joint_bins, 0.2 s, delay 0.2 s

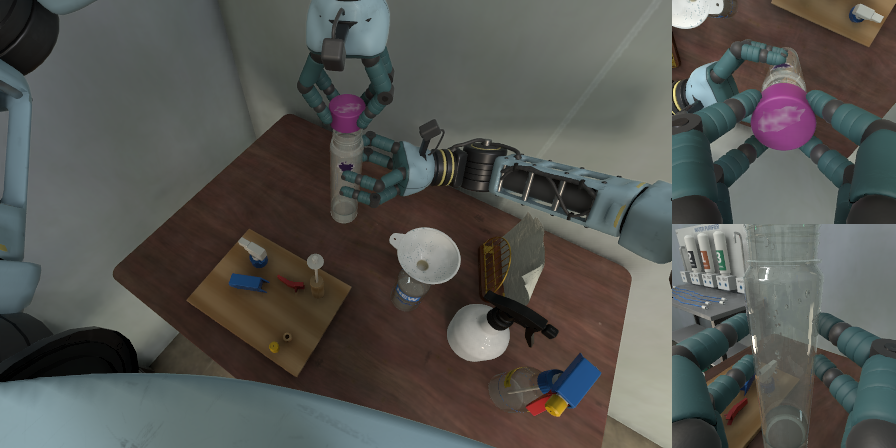R joints 78 23 -109 70 15 62 149, 460 83 237, -30 95 4, 95 30 -1, 41, tips 19 -29 130, 19 28 131, -19 29 130, -19 -28 131. L joints 112 30 -91 93 -70 98 158, 459 87 355, -1 -2 -100, -5 100 -2, 29, tips 18 22 130, 19 -23 130, -19 -18 130, -19 17 130. Torso joints 708. Base. Head 14 58. Camera 122 17 625, 51 13 -85, 24 -97 0

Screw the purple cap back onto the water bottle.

128 128 128 128 128 128 128 60 128 128 128 128 128 128 128 128 128 128 128 128 128 128 128 128 128 128 128 32 128 128 128 128 128 128 128 128 128 128 128 128 128 128 128 128 128 128
